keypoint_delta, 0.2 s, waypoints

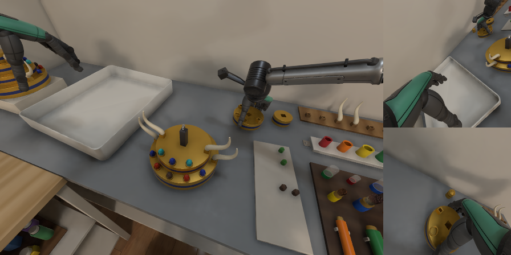R 212 381 442, 0 100 0, 61 0 79, 96, tips 15 -19 121, 21 108 123, 4 105 126, -12 104 121, -28 100 105. L -326 183 347, 0 100 0, -57 0 -82, 96, tips 15 12 123, 21 -106 124, 4 -106 125, -13 -107 122, -28 -104 102. Base. Head -3 31. Camera 406, 1 71 70, 100 -1 0

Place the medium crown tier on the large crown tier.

R500501500503500504498500497t500512504i500495502m500499500r500498500l500501500 L500500500 B500500500
